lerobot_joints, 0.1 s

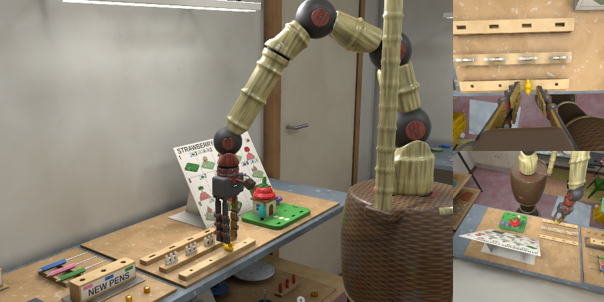R joints -53 16 40 93 0 30 40, 341 418 82, 0 0 -100, 23 -97 0, 38. Torso joints 260. Base. Camera -771 1320 645, 76 -61 -21, -63 -78 -1
{"j1.pos": -53.4, "j2.pos": 15.9, "j3.pos": 40.2, "j4.pos": 93.5, "j5.pos": -0.1, "j6.pos": 30.1, "j7.pos": 40.4, "grip.pos": 28, "t1.pos": 260.4, "forward.pos": 0.0, "left.pos": 0.0, "turn_left.pos": 0.0}

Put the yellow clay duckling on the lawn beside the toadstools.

{"j1.pos": -53.4, "j2.pos": 17.7, "j3.pos": 41.0, "j4.pos": 92.6, "j5.pos": -0.1, "j6.pos": 28.4, "j7.pos": 39.7, "grip.pos": 28, "t1.pos": 260.4, "forward.pos": 0.0, "left.pos": 0.0, "turn_left.pos": 0.0}
